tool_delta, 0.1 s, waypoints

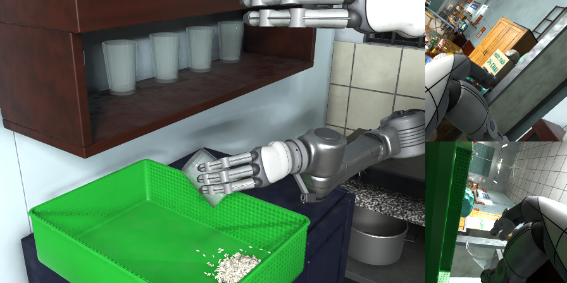R -2 365 715, -97 23 11, -19 -35 -92, 56, tips 12 13 134, 26 84 136, 7 87 135, -11 85 132. L 79 35 504, -78 14 61, 63 13 77, 104, tips 9 10 133, 25 -112 135, 7 -113 135, -11 -113 131. Camera 539, 0 38 93, 100 0 0

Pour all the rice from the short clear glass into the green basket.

R499500500500500500486t503532494i498482497m500491498r500495499 L501501500500500500500
